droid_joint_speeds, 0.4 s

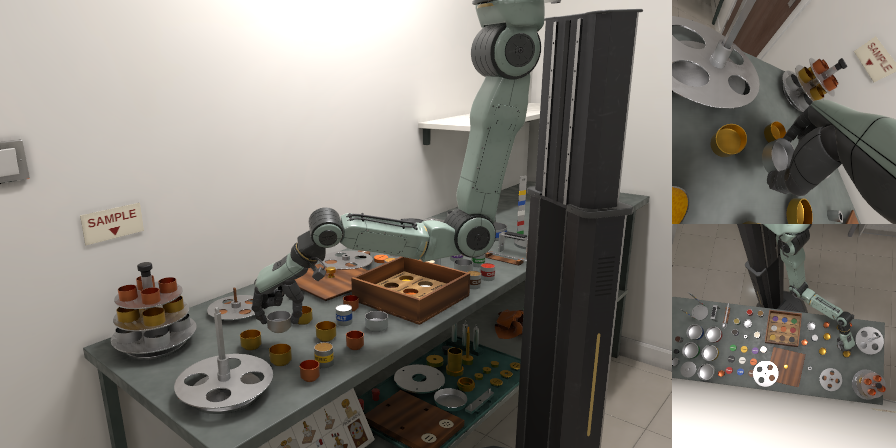R joints -2 5 100 -20 -71 13, 605 -45 73, -5 -21 -98, 97 -24 0, 32, tips 20 20 148, 20 91 150, 8 52 82, -14 49 73. Torso joints 760. Camera 683 1171 657, -17 -94 -28, -98 19 -4

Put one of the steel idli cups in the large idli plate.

[-0.48, 0.22, -0.22, -0.20, -0.14, 0.35, 0.85, 0.000, 0.000, 0.000, 0.000, 0.000, 0.000, 0.000, 0.002, -0.009, 0.000, 0.003, -0.008, 0.000]
